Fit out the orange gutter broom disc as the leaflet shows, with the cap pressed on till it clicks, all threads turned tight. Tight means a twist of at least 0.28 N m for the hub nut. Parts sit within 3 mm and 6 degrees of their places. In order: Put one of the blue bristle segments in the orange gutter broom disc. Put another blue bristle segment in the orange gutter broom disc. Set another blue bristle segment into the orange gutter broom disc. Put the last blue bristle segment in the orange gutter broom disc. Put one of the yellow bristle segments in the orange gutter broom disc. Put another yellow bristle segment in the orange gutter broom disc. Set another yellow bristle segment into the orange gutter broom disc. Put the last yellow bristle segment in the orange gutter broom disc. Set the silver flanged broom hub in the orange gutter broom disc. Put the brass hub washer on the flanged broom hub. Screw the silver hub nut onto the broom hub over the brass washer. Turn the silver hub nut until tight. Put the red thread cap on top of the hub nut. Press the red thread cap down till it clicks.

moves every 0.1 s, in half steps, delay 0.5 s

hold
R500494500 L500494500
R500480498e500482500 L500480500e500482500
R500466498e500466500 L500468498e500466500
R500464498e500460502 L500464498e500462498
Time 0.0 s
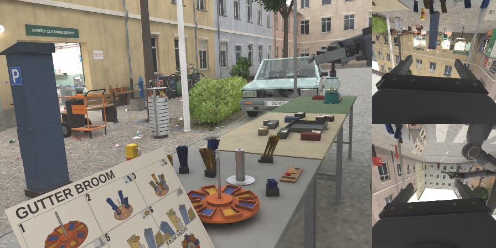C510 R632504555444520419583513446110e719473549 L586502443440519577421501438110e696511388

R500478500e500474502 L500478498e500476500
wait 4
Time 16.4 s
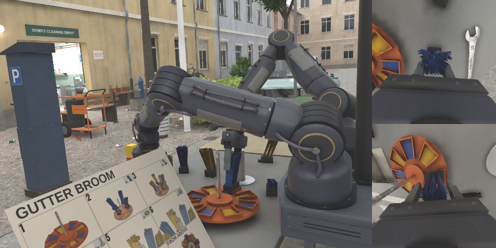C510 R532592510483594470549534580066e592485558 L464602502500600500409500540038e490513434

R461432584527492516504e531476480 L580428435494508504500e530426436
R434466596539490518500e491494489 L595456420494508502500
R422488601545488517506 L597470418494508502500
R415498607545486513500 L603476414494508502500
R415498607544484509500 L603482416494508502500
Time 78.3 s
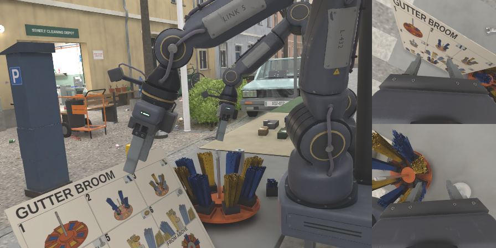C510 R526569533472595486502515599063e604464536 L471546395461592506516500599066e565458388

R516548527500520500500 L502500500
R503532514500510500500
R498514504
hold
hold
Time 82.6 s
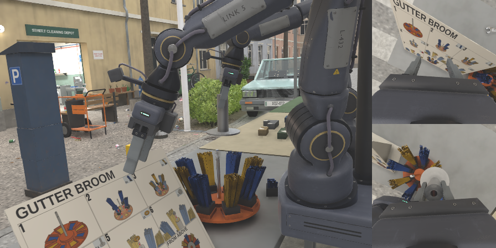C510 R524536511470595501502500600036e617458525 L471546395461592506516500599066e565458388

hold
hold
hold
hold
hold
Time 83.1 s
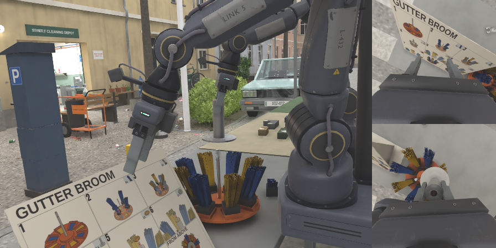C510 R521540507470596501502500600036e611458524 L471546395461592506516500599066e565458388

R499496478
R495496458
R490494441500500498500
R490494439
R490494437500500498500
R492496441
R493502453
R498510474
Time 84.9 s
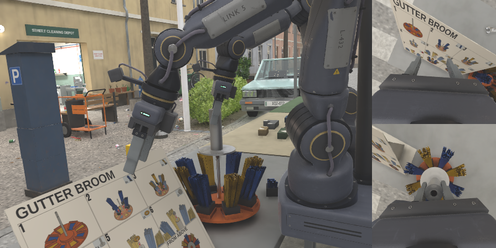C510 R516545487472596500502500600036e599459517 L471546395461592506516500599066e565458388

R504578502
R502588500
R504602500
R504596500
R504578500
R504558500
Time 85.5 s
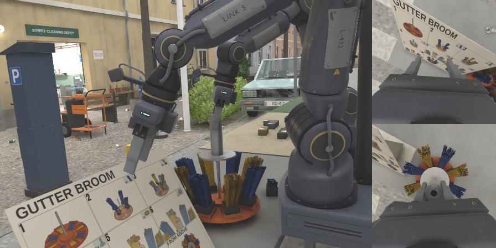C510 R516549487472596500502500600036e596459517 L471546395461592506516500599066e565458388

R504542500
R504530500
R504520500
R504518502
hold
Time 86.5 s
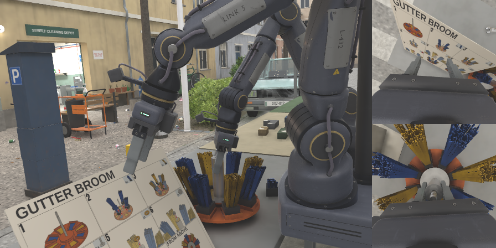C510 R516584487472596500502500600035e577466508 L471546395461592506516500599066e565458388

hold
R504498502500500498500
hold
R504500500
hold
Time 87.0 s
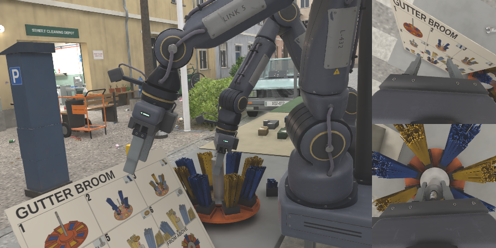C510 R516584487472596501502500600035e576466508 L471546395461592506516500599066e565458388

hold
hold
R508472500
R516442501
R528410506
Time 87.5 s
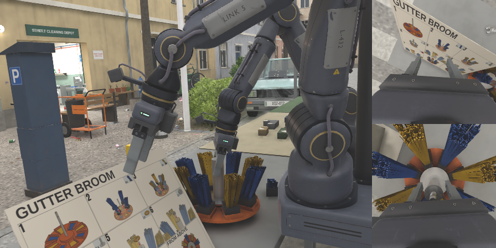C510 R516584487473596501502500600058e576466508 L471546395461592506516500599066e565458388

R541396517502498502497
R565422548506496502500
R585458577512492505500
R600484598516488505500
R602496602520486505500
R602500604520486503500
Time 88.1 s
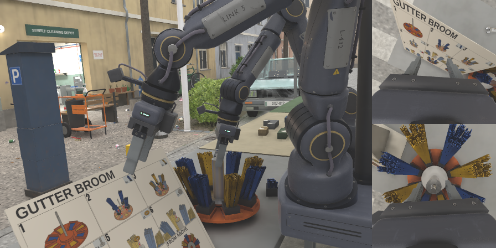C510 R518577487473596501502500600058e585462512 L471546395461592506516500599066e565458388

R600500602516486501497
R600500602514486499500
R602502600512484497500
R602506600510484493500
R604514599507484488500
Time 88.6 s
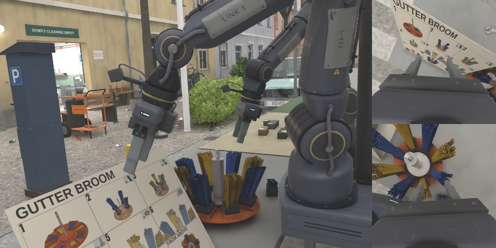C510 R537563504469595507495491599055e616458522 L471546395461592506516500599066e565458388

R600534594503484484500e553518483
R593554588501484480497e504500494
R585574581499484478500e445478511
R576582571495486478500
R566578560495486478500
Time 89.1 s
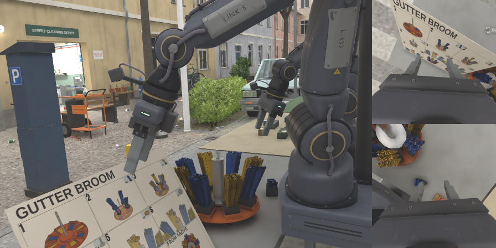C510 R566563532467593514480478596052e649463523 L471546395461592506516500599066e565458388

R557568554495488480500e338478534
R555568551495488480500e348504557
R555578547493488480500e375530584
R546584537493490484500
R532582526495492488500
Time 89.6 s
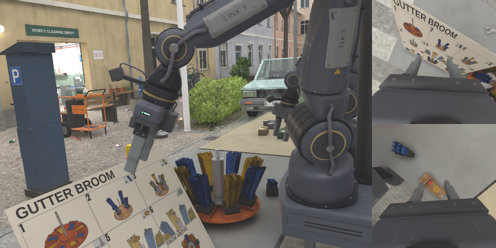C510 R588578553480598508463485592051e645462523 L472546395461592506516500599066e565458388

R519564513
R510542505
R504518500
R502504498500500500500
hold
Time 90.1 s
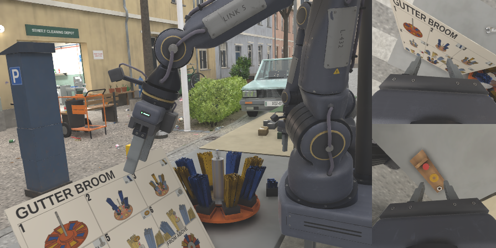C510 R602597565497600501452497588049e611465540 L471546395461592506516500599066e565458388

hold
hold
hold
R500500498
hold
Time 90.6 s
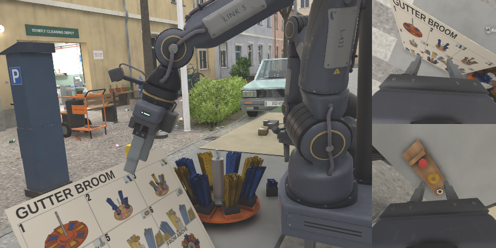C510 R604607567500600500451500587049e607472551 L471546395461592506516500599066e565458388

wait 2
R500514498
R498532496
R500540498
R500538498500500500493
R502528498
R500520498
hold
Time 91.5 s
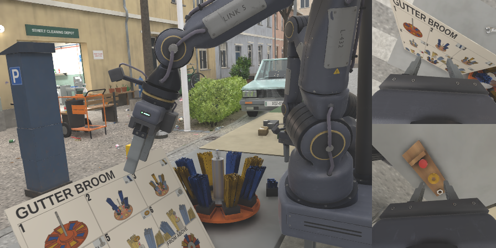C510 R604608566500600500451500587049e606473551 L471546395461592506516500599066e565458388

hold
hold
R502500500500500500474
hold
hold
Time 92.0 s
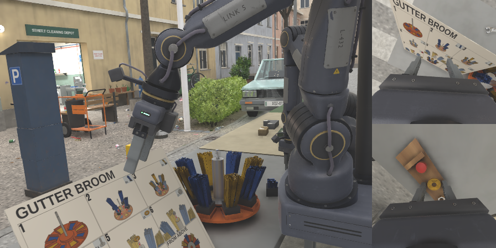C510 R604617566500600500451500587042e605480559 L471546395461592506516500599066e565458388

hold
hold
hold
R502474498
R500444498
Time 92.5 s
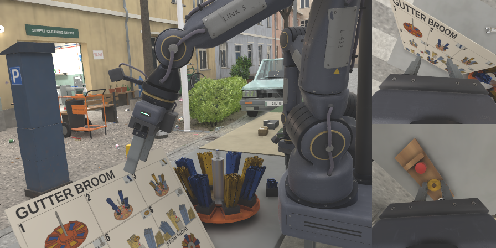C510 R603617566500600500451500587033e604481560 L471546395461592506516500599066e565458388

R491410491504498506500
R477392481505494510500
R454396459509490519500
R430412440513486525500
R420434431515484525500e589470421
R418446431513486523500e585486447
R432456440511488519500
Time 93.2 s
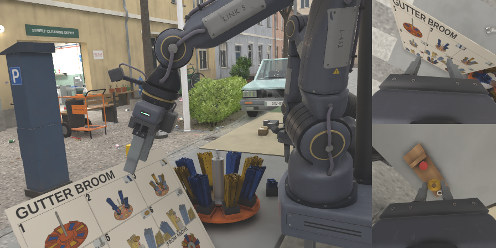C510 R602604565497600502450497587033e607472550 L471546395461592506516500599066e565458388

R437460446509488515500
R435460442509488511500
R428456435507488508500
R418450427508486506500
R413446419506486502500
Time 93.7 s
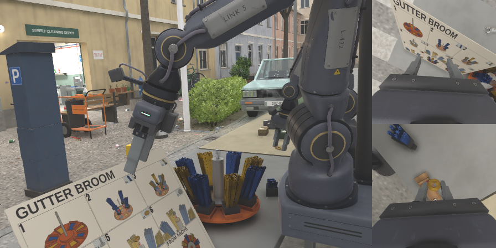C510 R584585550478597511442478579033e627459527 L471546395461592506516500599066e565459388

R409444412502484496500
R411446412499484488500
R411446412495484482500
R413446411493484478500
R417448413489482475500
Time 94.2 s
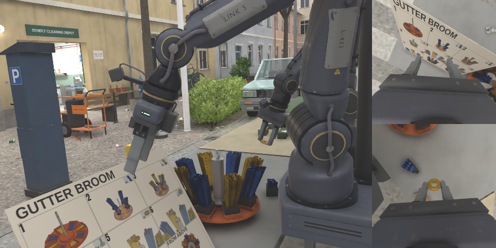C510 R568575536470594515437468570033e636460525 L471546395461592506516500599066e565459388

R417446411488482471500
R419448413488484473500
R419450413487488477500
R430466428491492485500
R443484442
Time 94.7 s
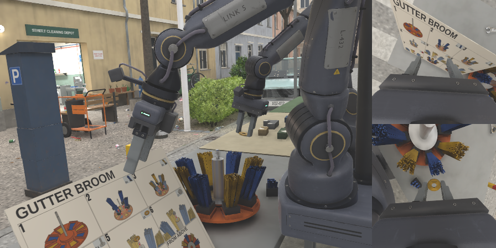C510 R545561514479597511424476561033e618457520 L471546395461592506516500599066e565459388

R468504466
R487514483
R498514496
R500508500
hold
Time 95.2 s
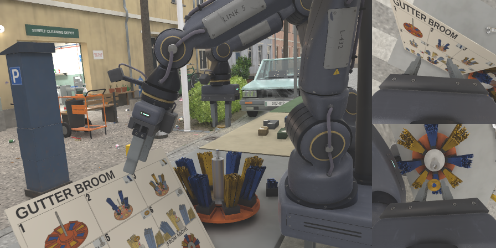C510 R524549492500600500414499552033e594459511 L471546395461592506516500599066e565459388

R502500502
hold
hold
hold
R504498500
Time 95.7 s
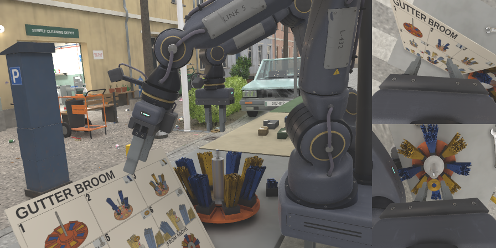C510 R519551487500600500414500551033e588461508 L471546395461592506516500599066e565459388

hold
R506498502
R506498502
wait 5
R502520500
R502542498
R502554498
R502554498500500500500
R502544500
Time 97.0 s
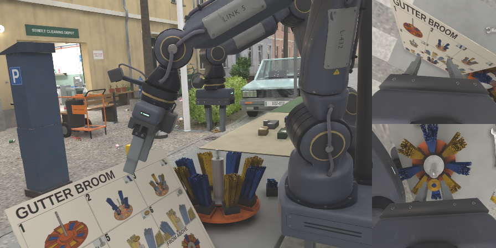C510 R519551487500600500414500551033e588461508 L471546395461592506516500599066e565459388

R502532500
R502522500
R504522500
R504524502
R504526502
